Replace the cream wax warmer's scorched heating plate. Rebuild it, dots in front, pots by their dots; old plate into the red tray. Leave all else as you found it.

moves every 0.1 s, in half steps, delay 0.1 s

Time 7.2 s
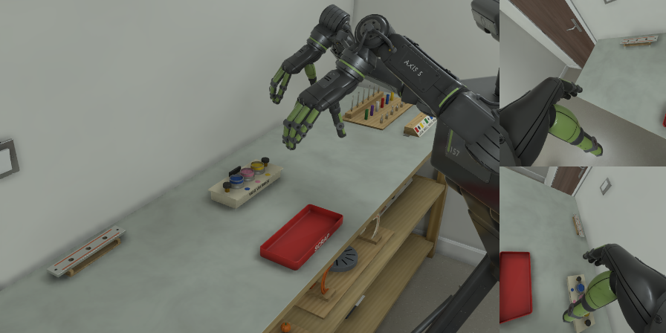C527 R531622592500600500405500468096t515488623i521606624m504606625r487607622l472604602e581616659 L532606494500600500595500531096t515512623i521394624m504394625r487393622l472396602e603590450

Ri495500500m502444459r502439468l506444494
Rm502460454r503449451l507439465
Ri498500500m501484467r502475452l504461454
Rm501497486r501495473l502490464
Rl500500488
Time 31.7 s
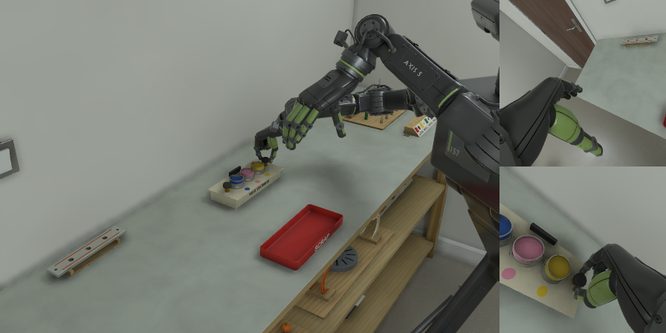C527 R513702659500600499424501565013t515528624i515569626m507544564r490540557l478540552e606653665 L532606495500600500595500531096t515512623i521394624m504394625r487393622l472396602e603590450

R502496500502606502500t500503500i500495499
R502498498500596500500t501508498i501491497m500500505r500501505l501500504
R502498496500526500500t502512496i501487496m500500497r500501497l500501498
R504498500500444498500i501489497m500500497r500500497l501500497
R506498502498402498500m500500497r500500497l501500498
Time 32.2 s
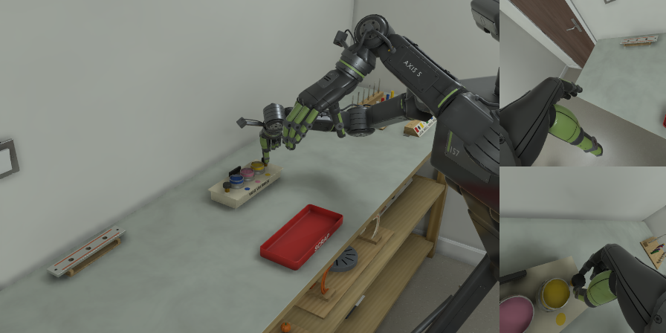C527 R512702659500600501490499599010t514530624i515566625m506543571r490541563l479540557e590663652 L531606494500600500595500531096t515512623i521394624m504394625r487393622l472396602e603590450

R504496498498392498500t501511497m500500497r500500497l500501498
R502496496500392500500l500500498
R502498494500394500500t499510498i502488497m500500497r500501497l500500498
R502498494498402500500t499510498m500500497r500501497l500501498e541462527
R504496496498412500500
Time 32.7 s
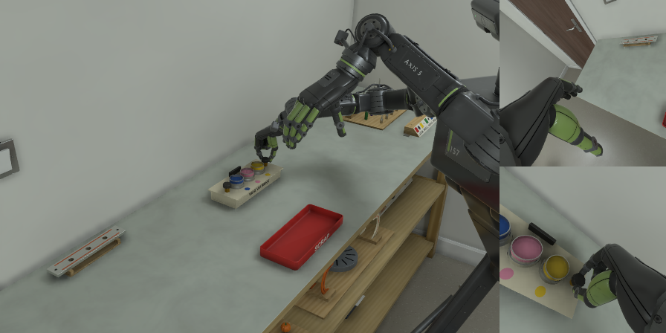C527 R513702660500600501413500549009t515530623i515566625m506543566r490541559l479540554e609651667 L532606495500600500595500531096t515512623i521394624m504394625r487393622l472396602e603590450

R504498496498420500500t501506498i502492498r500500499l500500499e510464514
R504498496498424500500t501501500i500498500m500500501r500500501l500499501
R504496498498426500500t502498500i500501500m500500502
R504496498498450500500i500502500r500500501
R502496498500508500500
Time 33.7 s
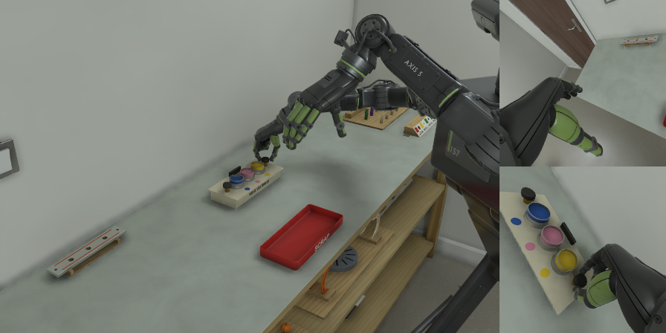C527 R513702659501600500402501518013t515528624i515569625m506543566r490541558l478540553e612649669 L532606494500600500595500531096t515512623i521394624m504394625r487393622l472396602e603590450

R502496502502600502500i500498500e449524474
R504496502502606502500
R504498502500608502500t500501501i500499500m500500508r500499508l501499506
R502498500500608502500t501502500i501496499r500499507
R502498498500596500500t501508498i501491498m500501504r500500504l501500503
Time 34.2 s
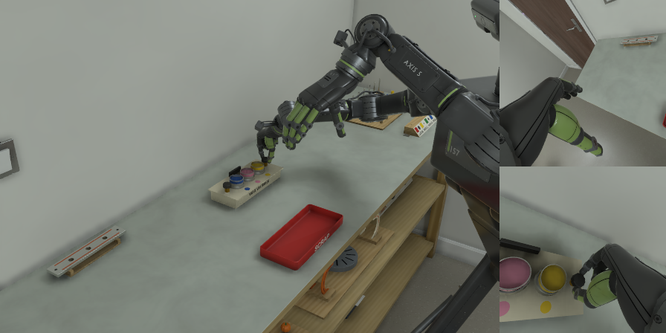C527 R513702660500600500456500590013t515528624i515568625m507543568r490541560l478540554e598658660 L532606495500600500595500531096t515512623i521394624m504394625r487393622l472396602e603590450

R502498496500524498500t502512497i502488497m500500497r500500497l500500498
R502498500500444498500m500500497r500500497l501500497
R506498502500404500500i501488497m500500497r500500497l501500498
R504498498500398500500t502511497i501489497m500500497r500500497l501501498
R502498496500396498500t500512497m500500497l500500498
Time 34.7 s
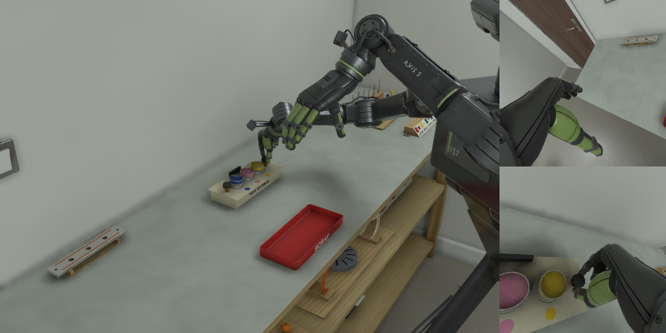C527 R513702660500600500456500590010t515529624i516565625m507543570r491540562l479539556e598658660 L532606495500600500595500531096t515512623i521394624m504394625r487393622l472396602e603590450

R502498494498394498500t499511497m500500497r500500497l500500498
R502498494498402498500m500500497r499501497l500500498
R502498496498412500500e526472517
R504498496498418500500t501506498i502491498r500500499e510466514
R504498496498424500500t501502500i500498500m500500501r500500501l500500501
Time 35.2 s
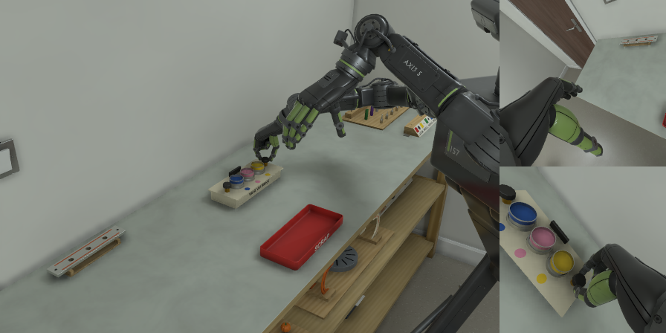C527 R513702660501600500402501520009t514530624i515566625m507543565r490541558l479540553e611646669 L532606495500600500595500531096t515512623i521394624m504394625r487393622l472396602e603590450

R504498498500426500500t501499500i500501500r501499501
R504496498500446502500t502498500i500502500e484488500
R502496500498500502500m500500501e500496500
R504498500498550500500e514524496
R504498498500574500500e518558487
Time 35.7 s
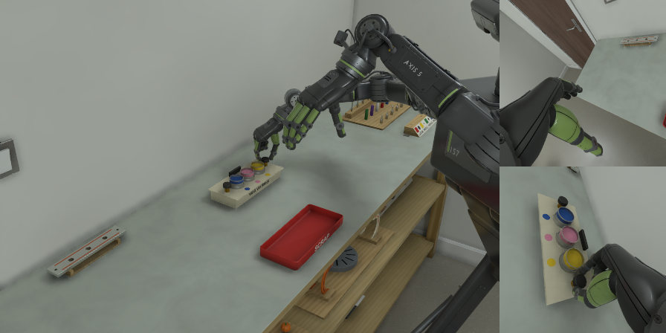C527 R513702660500600500404500474013t515528624i515568625m507543566r491540559l479540553e610642670 L532606494500600500595500531096t515512623i521394624m504394625r487393622l472396602e603590450

R502496500500584502500t500499500m500500501r500500501l500500501e505564478
R500494500500592502500i500499500
R500496500502598502500
R502496502502604502500
R502496502502608502500
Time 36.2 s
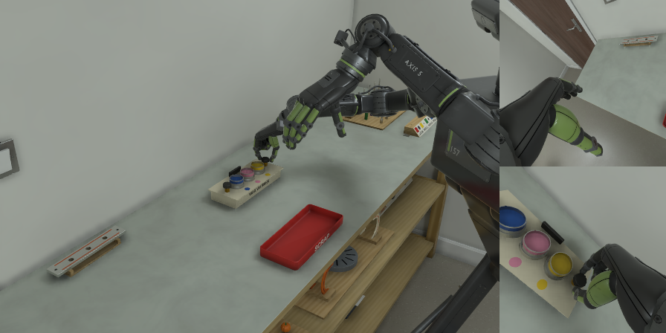C527 R513702659501600500414501551014t515527624i515569625m507543567r491540559l478540554e609654666 L532606495500600500595500531096t515512623i521394624m504394625r487393622l472396602e603590450

R502496502500608502500t500502501m499500507r499500507l500499505
R502496500500606502500t501503500i501496499r499500506
R504498498500592500500t501507499i501491498m500501503r499501503l501500502
R504498498500518498500t500502500i500498500m500501502r500501502l501500501
R504500500500436498500t501506499i501495499m500501500r500501500l501500500
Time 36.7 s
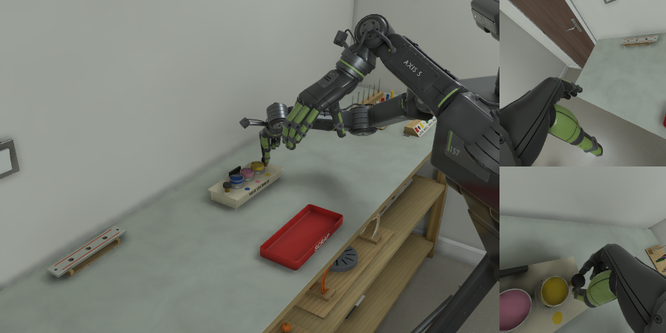C527 R512702659499600500492500600011t515529624i516566625m506543573r490540565l478539559e590664651 L532606495500600500595500531096t515512623i521394624m504394625r487393622l472396602e603590450

R506498502500400498500t501510497i501490497m500500497r500500497l500500498
R506496500500394498500t500512497i502488497m500500497r500500497
R504498498500392500500m500500497r500500497l501500497
R502496496500392500500t498511497m500500497r500500497l501501498
R502496496500402500500i501488497m500500497l501501498
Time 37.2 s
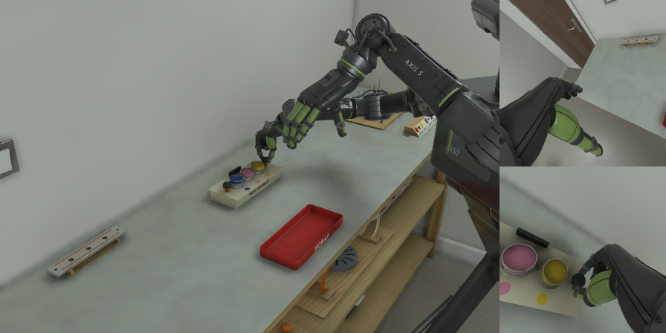C527 R513702660500600500423500564009t517530624i516566625m506544570r490540562l479539556e606654665 L532606495500600500595500531096t515512623i521394624m504394625r487393622l472396602e603590450

R502498498498412500500t498509497m500500497r500500497l500500498e521466519
R504498498498418500500t500505498i501493498m500500499r500500499l500500499e506460516
R504496498500422500500t501501500i501499500m500500502r500500501l500500501
R504496500500424500500t502498500i501502500m500500502
R502496500500444500500i500502500
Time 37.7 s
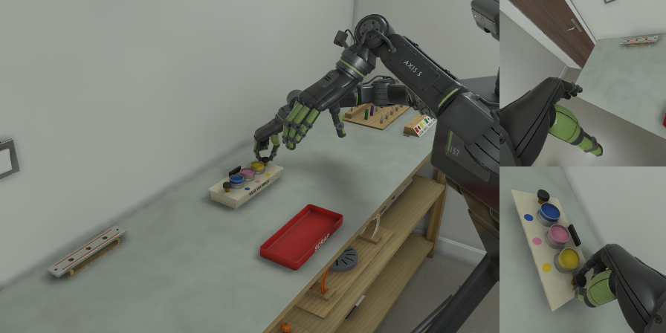C527 R513702660501600500401501486010t515530624i515567625m506544567r490540560l479540554e611645670 L532606495500600500595500531096t515512623i521394624m504394625r487393622l472396602e603590450

R502494500500474502500i500501500
hold
R504496498i500499500
hold
R504498498500520500500
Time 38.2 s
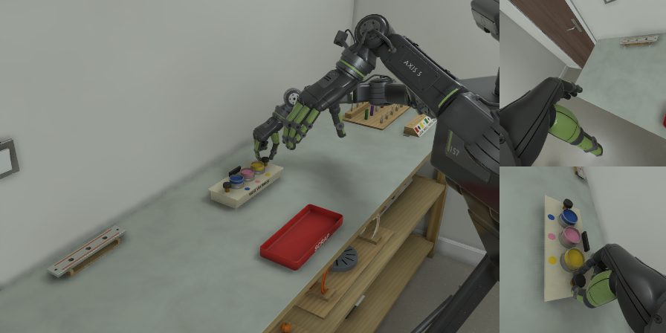C527 R513701660500600500408500462013t517528624i516569625m506544569r490540561l479540555e609645669 L532606495500600500595500531096t515512623i521394624m504394625r487393622l472396602e603590450

R502498496500550500500t499498500m500500502r500500502l500500501e518512501
R504498496500570500500e518530495
R504496498500578502500
R502496498500580502500l501499501
R500498500500584502500
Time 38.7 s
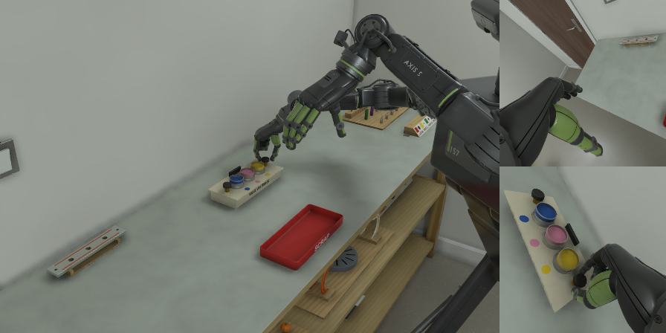C527 R513702659500600500400500507015t516526624i516569625m506544570r490540563l479540556e613649669 L532606494500600500595500531096t515512623i521394624m504394625r487393622l472396602e603590450

R500496502500596502500e459520481
R502496502500604502500
R502496502502606502500
R504498502502608500500t499499500m500500504r500500503l500500503
R502498498500608500500t499503500i500496499m500500503r500500502l500500502
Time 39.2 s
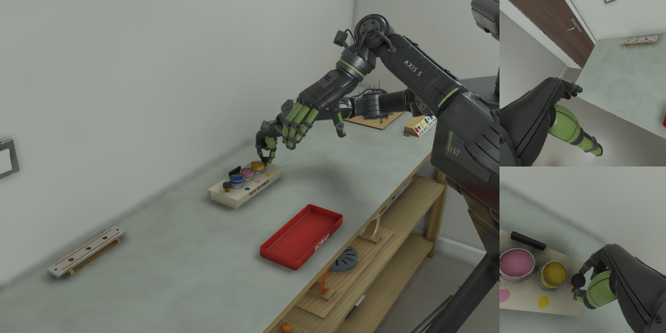C527 R513702660500600500444500583015t516526624i516568625m506544570r491540563l479539557e601656662 L532606495500600500595500531096t515512623i521394624m504394625r487393622l472396602e603590450

R502498496500580500500t499499500i499500500m500500503r500500502l500500502
R502498496500498500500t500501500i500499500
R506498500500426498500t501505499i501494499m500500499r499500499l500500499
R508496502500398498500t501511497i502488497m500500497r500500497l500500497
R504494498498392498500t501511497i501489497l501500497
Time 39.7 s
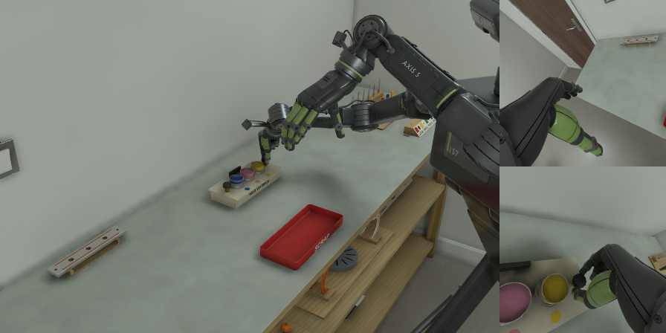C527 R512702659500600500468500595013t515527624i516567625m507544574r490540565l479539559e595660657 L531606494500600500595500531096t515512623i521394624m504394625r487393622l472396602e603590450

R502496494498392500500i501489497m500500497r500500497
R500496492500396500500t499509498m500500497r500500497l501501498
R502494494500406500500m500500497l500500498
R504496494498416500500t500507499m500500497r500500497l500500498e520472515
R504496496498422500500t501504499i501494498m500500499r500500499e504466512
